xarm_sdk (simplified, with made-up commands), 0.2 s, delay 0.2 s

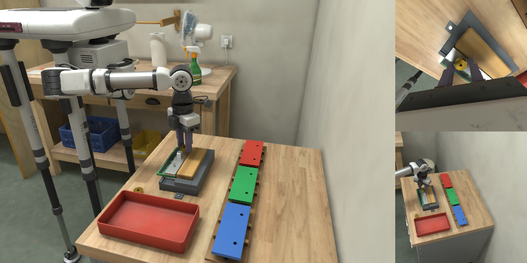R 621 -239 73, 0 0 -100, 83 -56 0, 34. Base. Camera 923 -956 522, -30 84 -46, 94 33 -2
arm.set_servo_cartesian([621.4, -239.4, 73.1, 180.0, -0.1, 56.1])
arm.set_gripper_position(263)
base.move(0.0, 0.0, 0.0)

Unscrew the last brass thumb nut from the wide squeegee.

arm.set_servo_cartesian([621.9, -239.1, 72.6, 180.1, 0.1, 1.6])
base.move(0.1, 0.0, 0.0)
